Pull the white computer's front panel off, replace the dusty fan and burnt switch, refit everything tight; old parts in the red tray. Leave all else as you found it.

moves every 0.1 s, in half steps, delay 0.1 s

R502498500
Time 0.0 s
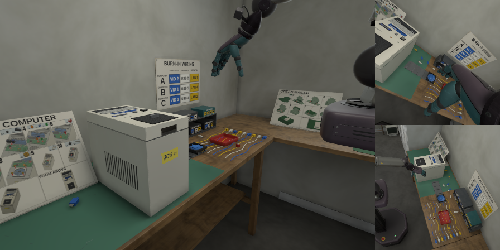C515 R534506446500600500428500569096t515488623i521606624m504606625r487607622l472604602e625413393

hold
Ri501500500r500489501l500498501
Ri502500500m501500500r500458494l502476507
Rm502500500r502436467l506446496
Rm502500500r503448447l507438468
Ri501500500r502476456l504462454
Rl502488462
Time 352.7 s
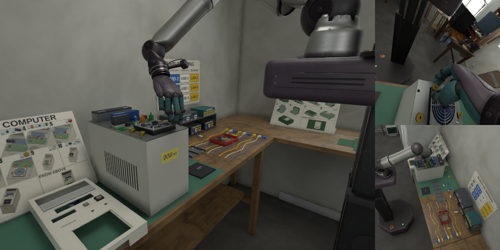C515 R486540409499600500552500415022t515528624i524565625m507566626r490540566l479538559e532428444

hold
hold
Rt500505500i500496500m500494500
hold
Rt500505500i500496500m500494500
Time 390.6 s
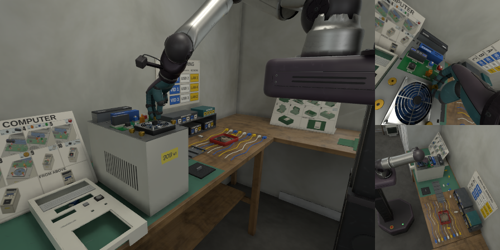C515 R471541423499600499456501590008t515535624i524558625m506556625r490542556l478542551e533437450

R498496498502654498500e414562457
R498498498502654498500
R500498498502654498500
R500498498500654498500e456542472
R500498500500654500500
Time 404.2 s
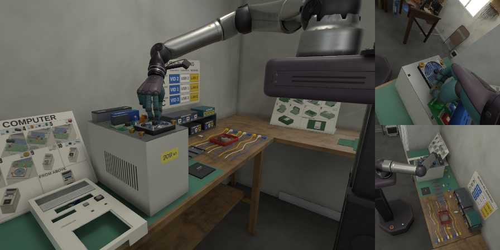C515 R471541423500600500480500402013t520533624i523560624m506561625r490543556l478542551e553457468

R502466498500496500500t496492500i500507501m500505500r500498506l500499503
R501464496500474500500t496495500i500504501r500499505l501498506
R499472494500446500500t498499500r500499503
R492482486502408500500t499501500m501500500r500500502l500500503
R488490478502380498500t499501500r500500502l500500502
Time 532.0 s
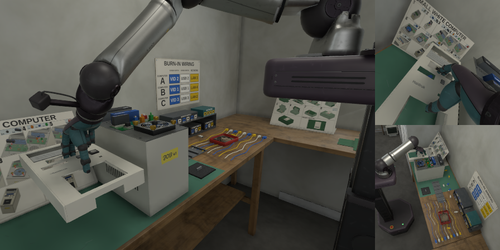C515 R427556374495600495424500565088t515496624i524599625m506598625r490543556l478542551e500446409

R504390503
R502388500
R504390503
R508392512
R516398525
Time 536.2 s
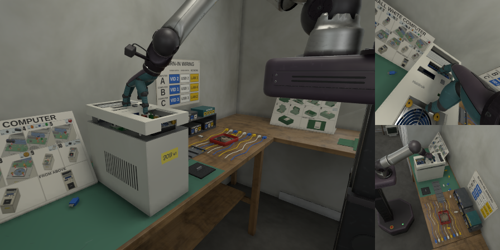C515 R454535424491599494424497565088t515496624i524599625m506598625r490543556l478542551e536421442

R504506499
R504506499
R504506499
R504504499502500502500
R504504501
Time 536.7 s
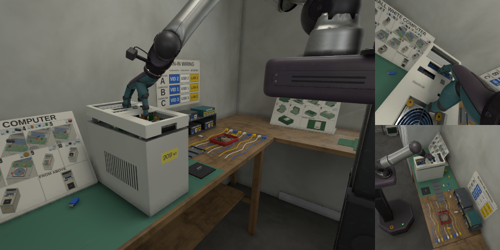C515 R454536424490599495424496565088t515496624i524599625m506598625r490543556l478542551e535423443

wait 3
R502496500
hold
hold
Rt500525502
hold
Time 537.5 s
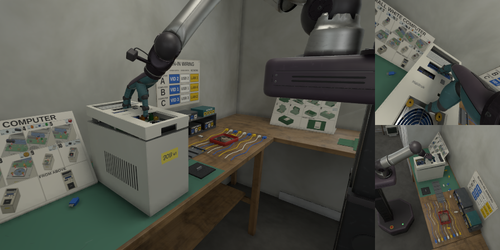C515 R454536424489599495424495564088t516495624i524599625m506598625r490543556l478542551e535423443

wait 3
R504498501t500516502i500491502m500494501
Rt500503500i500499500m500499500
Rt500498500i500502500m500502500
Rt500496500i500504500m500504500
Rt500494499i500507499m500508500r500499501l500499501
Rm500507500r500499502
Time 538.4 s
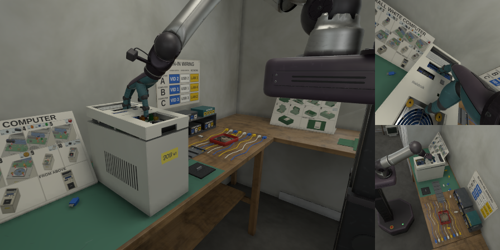C515 R454536424489599495424495565096t515491624i524603625m506601625r490543556l478542551e535423443

R502490498m500504500r500498506l500499504
R502482498i499500500r500499504l501498506
R502472498i500499500r500498507
R504470499r500499505l500500503
R504476501r500499504l500500502
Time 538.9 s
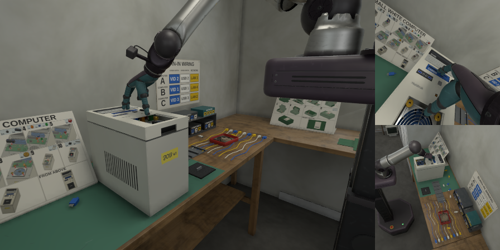C515 R454534424489599495424495565096t515487623i524605624m506607625r490540563l478539557e536420442

Rr500500502l500500502
R502492500
hold
hold
hold
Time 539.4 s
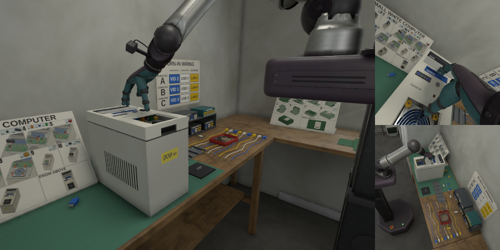C515 R454531424489599495424495564096t515487623i524606624m506607625r490540566l478540559e537419441

R502486500t500506502i500492502m500494500
R497474504502500500500m500497500
R477474516510500502500t500526504i499483503m500487501r500500498l501500499
R454484529519502505500t500505500i500496500m500495500r500500501l501499500
R439502536527502507500i500500499r500500501
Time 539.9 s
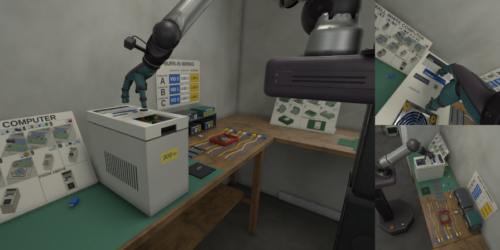C515 R451528426488599499424492564074t515505627i523591627m506596626r490540565l479539559e537418439

R439516536527502507500t500499499i500501499m500497499r500500501e446544493
R455526525521502506500t501530499i499485500m500483498r500500498l500501498
R475530516t500499500i500501500m500499500r499500500l500500501
R493528507r500500501l500500501
R500524502r500500501
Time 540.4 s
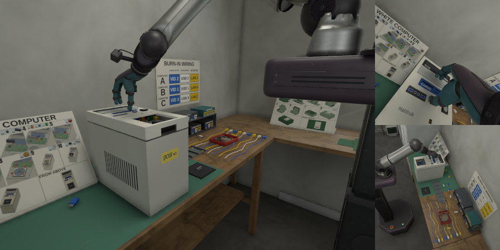C515 R442533431486598512425481563072t515505626i523592626m506592625r490540566l479539559e528425438

R502520500
R504522501t500496499m500501500
R506526501t500496499
R506530501
Rt500495499
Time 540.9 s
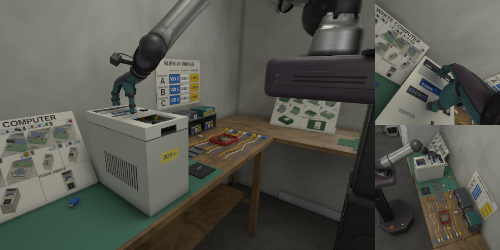C515 R441534432486598511425482564081t515500624i524595626m506595626r490540566l479539560e528426439

hold
R506520499t501495500
R506510499t501494500
R506500499
R508492499t501493499
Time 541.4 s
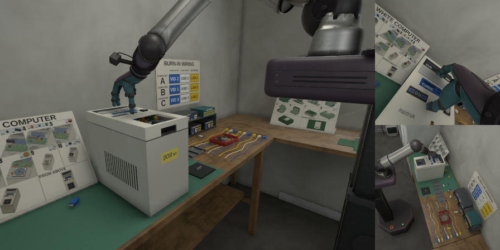C515 R441534432487599511425483564081t515500625i524595626m506595626r490540566l479539560e528426439

hold
R507492497t500493499
Rt500501500
Rt500504501
hold
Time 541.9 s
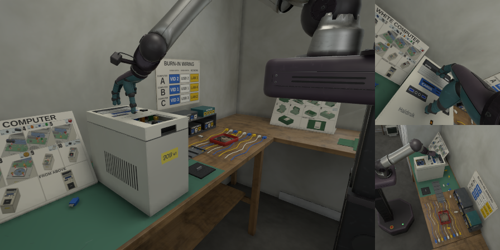C515 R442533431485598512425481563086t515495624i524595626m506595626r490540566l479539560e528425438

hold
R504480501
R499464506
R475458524e510486500
R448466544e497506504
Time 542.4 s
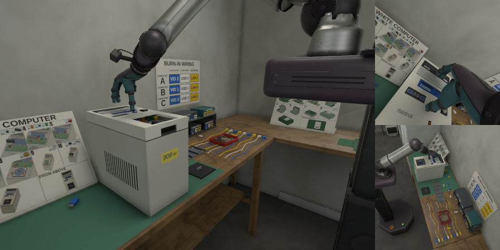C515 R441529432485598513425481563083t516497625i524595626m506595626r490540566l479539560e529422437

R424482564e482528509
R410494574e472544509
R405500579
R407504577
R417512569
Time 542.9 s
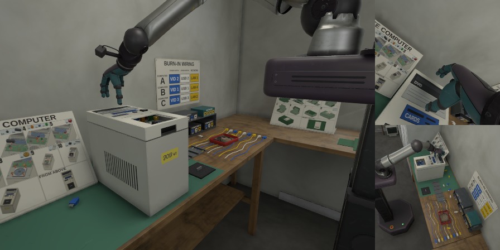C515 R424528446486598512425481564083t516497625i524595626m506596626r490540566l479539560e525430439

R431520557
R455528539
R476530522
R492530509
R499526504
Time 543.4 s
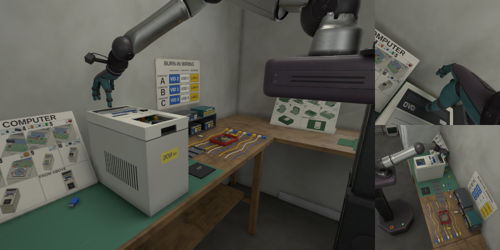C515 R414533454486598512425481563083t516497625i524595626m506596626r490540566l479539560e519439439

R502524500
R504524499
R504530499t500501500
R504534499
R504536499t500501499
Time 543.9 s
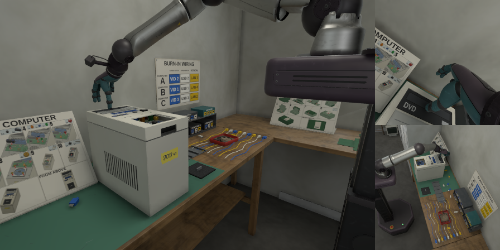C515 R414534454486598511425482564084t515497625i524595626m506596626r490540566l479539560e518441439

R504532499
R504524499t500502500
R504512501
R504502501
R504492501
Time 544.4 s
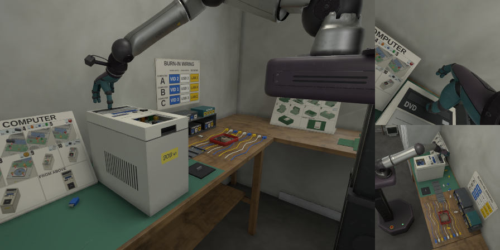C515 R414534454487599510425483564083t515498624i524595626m506596626r490540566l479539560e519441439

R504490501
hold
hold
Rt500499500
Rt500499500
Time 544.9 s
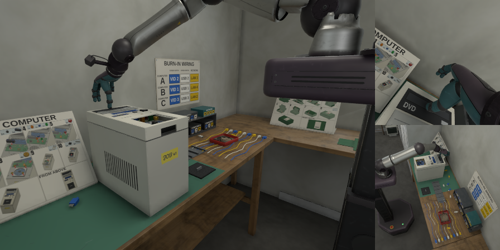C515 R414533454485598512425481564082t515498624i524595626m506596626r490540566l479539560e519439439

hold
hold
R508500503
R513502506
R513508506
R510512504
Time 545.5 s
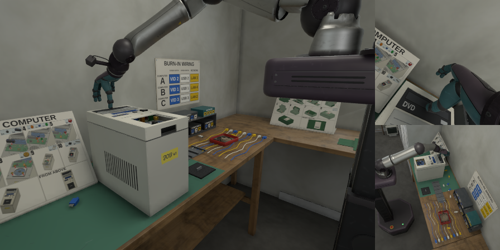C515 R415534454485598513425481563083t515498624i524595626m506596626r490540566l479539560e519439439

R506516501
R504522501
R504528501
R504532501
R504534501
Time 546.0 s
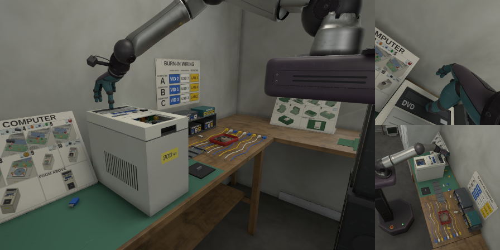C515 R415534454486598511425482564083t515498624i524595626m506596626r490540566l479539560e519440440

R504536501
hold
hold
hold
R506538501
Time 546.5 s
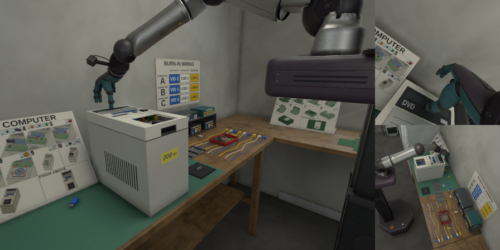C515 R415534454487599510425483564083t515498624i524595626m506596626r490540566l479539560e519440440

R506542501
R506546501t500499501
R506550501e491530505
hold
hold
hold
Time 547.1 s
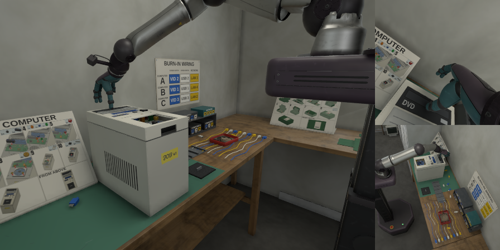C515 R415534454487599509424484564082t515499625i524595626m506596626r490540566l479539560e519441440

hold
Rt500498499
hold
hold
hold
R506540499t500499500
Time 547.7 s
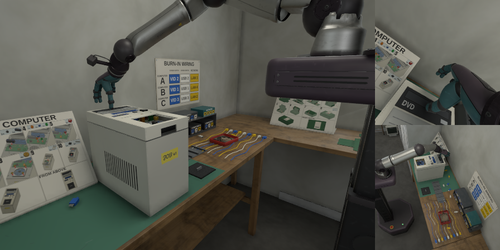C515 R415534455486599509425484564083t515497624i524595626m506596626r490540566l479539560e519441441

R506530499
R506518499
R506506501
R504498501
R504492501
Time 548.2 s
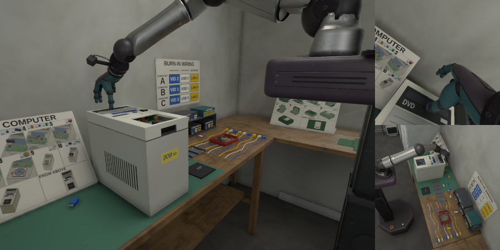C515 R415534454487599510425484564082t516499624i524595626m506596626r490540566l479539560e520440440

R504490501t499497500
hold
Rt499500500
Rt500502500
hold
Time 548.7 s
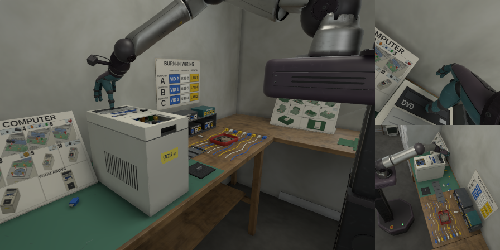C515 R415533455485598512425481563084t515497624i524595626m506596626r490540566l479539560e520439440

hold
R504480499t500505500i500495500m500494500
R512462500t500512500i500489500m500488500
R542454501498500500500t500512500i500489500m500488500
R581464500498500498500t500511500i500489500m500488500
R622480501497500495500t500511500i500489500m500488500
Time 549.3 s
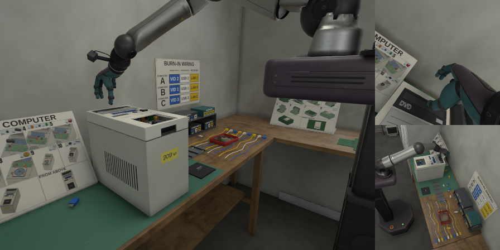C515 R418528455485598512425481563061t515509624i524585626m506584626r490540566l479539560e524433441

R648496501495500495500t500510500i500488500m500488500e585432527
R662510500495502493500t500509500i500488500m500488500e592438530
R667522499493502493500t500509500i500494500m500494500
R667538499493500493500t500501500i500498500m500499500
R661554498493500493500t501514497i499491498m500492497r500500499l500500499
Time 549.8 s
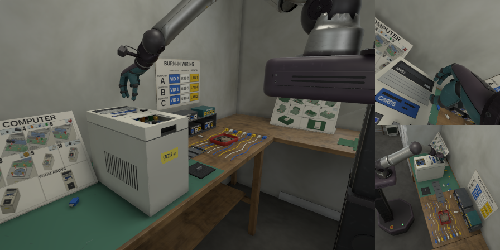C515 R447528455489599510425485564031t515523625i524569626m506568626r490540566l479539560e541421446

R653574498493500493500t500504500i500497500m500498500r500501500l501500500e571514549
R642590498493500493500t502519495i499490497m499491497r500500499l500500499e561540559
R630606498493500493500t500497501i500502501m500502501r500500501l500500501e553566568
R620618499493500493500m500503501e547584571
R612626495e543600570
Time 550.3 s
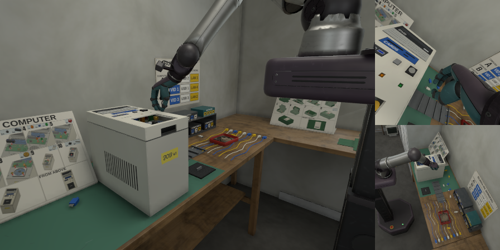C515 R475545455493600506424491565015t516533623i523563625m506563624r490540566l479539559e554428457

R608628497495500495500i501502500e545610567
R608630497495502495500r500500499e548614561
R608628497495502493500e554618554
R606630496495502493500
R602628497495500493500
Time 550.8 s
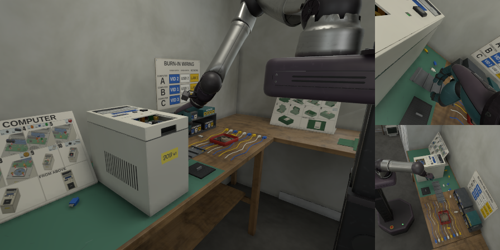C515 R496570454498600502425497566025t515527624i524567625m506567625r490540566l479539560e563450469

R582620498
R559610498496500497500e534606516
R535592496e521590510
R517574497
R509548497
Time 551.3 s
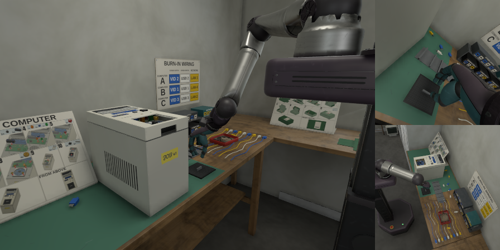C515 R510592454500600499425501566025t515527624i524567625m506567625r490540566l479539560e570469473

hold
hold
hold
hold
hold
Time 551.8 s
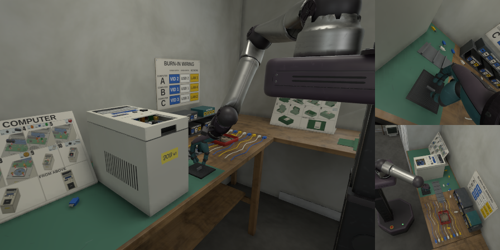C515 R510597454500600499425501566025t515527624i524567625m506567625r490540566l479539560e570473473

hold
hold
R498498498
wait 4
R500514500
R498528500502500500500
R498540500
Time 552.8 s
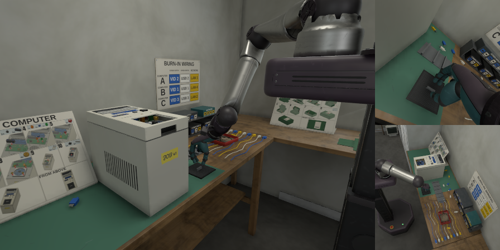C515 R510598454500600499425501566025t515527624i524567625m506567625r490540566l479539560e569474472

R498540500e500540498
R500528500
hold
hold
hold
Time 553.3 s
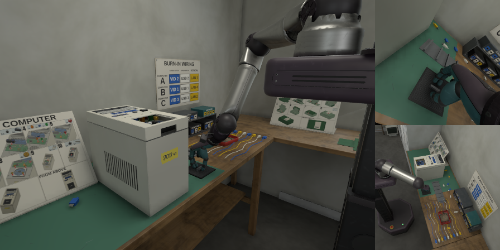C515 R509604454500600500425500566025t515527624i524567625m506567625r490540566l479539560e569479472

hold
Rt500505500i500495500m500495500
hold
Ri500495500m500495500
Rt500504500i500495500m500494500
Rt500504500i500495500m500495500
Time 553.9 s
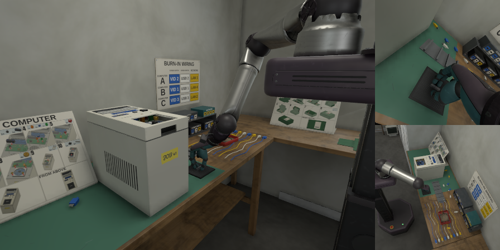C515 R510604454500600500425500566015t515531624i524561625m506561626r490540566l479539560e569479472

Rt500504500i500495500m500494500
Rt500504500i500494500m500499500
Rt500504500i500494500
Rt499505500i499494500
Rt500501499i499498499m500498499
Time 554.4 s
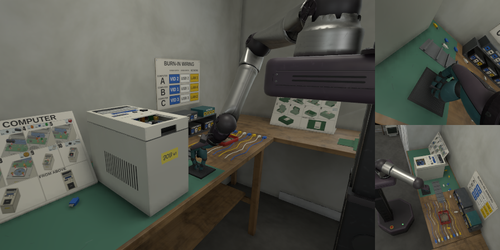C515 R509604454500600500425500566005t515536625i525554626m506558626r490540566l479539560e569479472

R502498498t501510496i498494497m500494497r500500499l500500498
R502494498t502520492i497490495m499490495r500500497l501500497
R500486498t503525489i497488494m499488494
R500478498i497488495m499489495r500500497l501501497
R500466498r500500497
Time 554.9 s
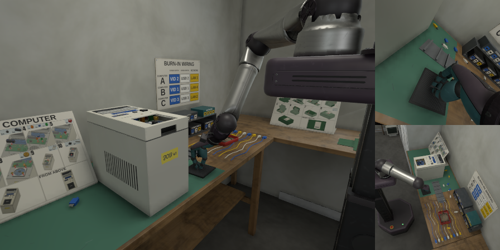C515 R510602454500600500425500566001t515538624i524553625m506555624r490540563l479539557e569478472

R500460498l501500498
R502466498t503522491r500500497l500500498
hold
Ri497487494r500501497l500500498
hold
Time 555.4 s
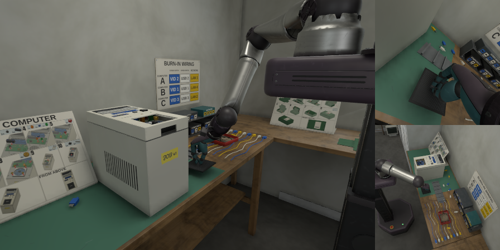C515 R510597454500600500425500566000t515538624i523553625m506555625r490540559l479540554e569473472

Rl500501498
Rr499501498
R500496500
R500480498
R498456498i498488495r500502499l500501499
R499422496502502502500e506430499
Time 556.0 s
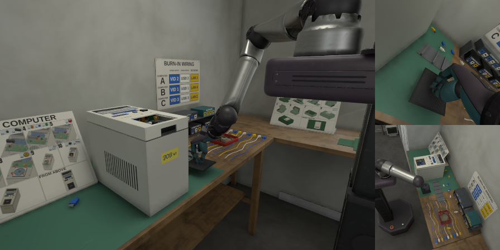C515 R510595454500600500425500566000t515538624i523553625m506554625r490542556l478541552e569470472

R499392496e511404494
R499368494504504503500e511382486
R499354494504504501500e510360475
R497346491504504501500e510348463
R497342491504504501500e513340447
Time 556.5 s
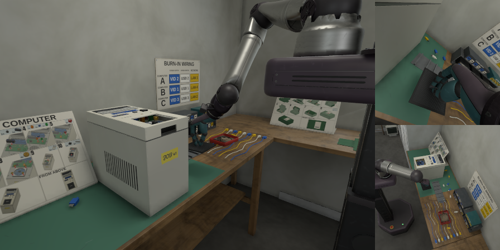C515 R509570453499600502426497568000t515538624i524553625m506554625r490543556l478542551e571448470

R497342491e516334432
R498342489504502501500e517330412
R491344480504502501500e510332394
R481350468504504503500e501340376
R461364446e480362371
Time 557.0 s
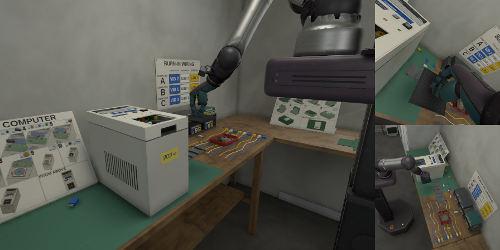C515 R507539451498600505428495569000t515538624i524553625m506554625r490543556l478542551e574415453

R442384425e463388374
R423414405502502500500e441426398
R413442392e423462428
R407468382e406494457
R404486378e395516476
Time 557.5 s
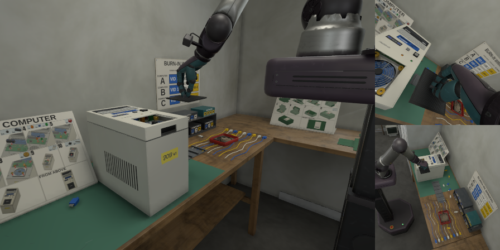C515 R492522434497600506429493570000t515538624i524553625m506554625r490543556l478542551e562400434

R402494375e387530482
R405502380
R417516394
R434536413
R459548444t504523490
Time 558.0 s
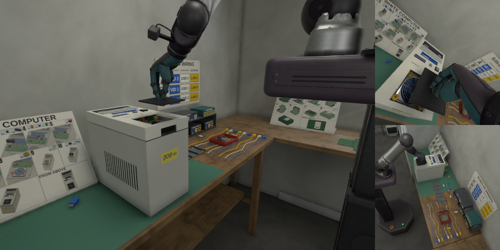C515 R474524412498600506429494570000t515538624i524553625m506554625r490543556l478542551e540408431

R479550470
R494536489
R501520496
hold
hold
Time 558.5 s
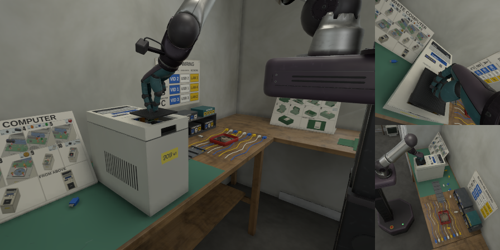C515 R471531408498600506429494570000t515538624i525553625m506554625r490543556l478542551e532414431

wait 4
R504498503
hold
hold
R504498501
hold
hold
R504500501
R504504501498500502500
R504506501
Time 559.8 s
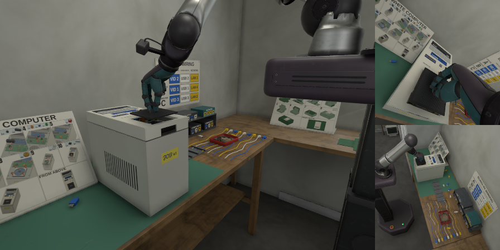C515 R471531408497600506429494570000t515538624i525553625m506554625r490543556l478542551e532414431

R504508501496500501500
R504508501
R504510501496498499500
R504510501
R504510501
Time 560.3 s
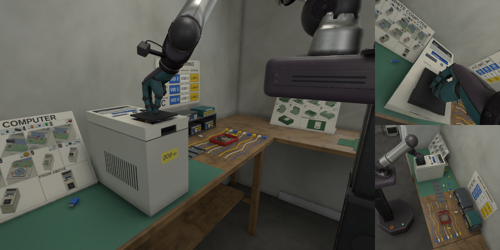C515 R472533408497600504429495570000t515538624i525553625m506554625r490543556l478542551e532415433

R504508501498500502500
R504508501
R504508501
R504508501e496512510
hold
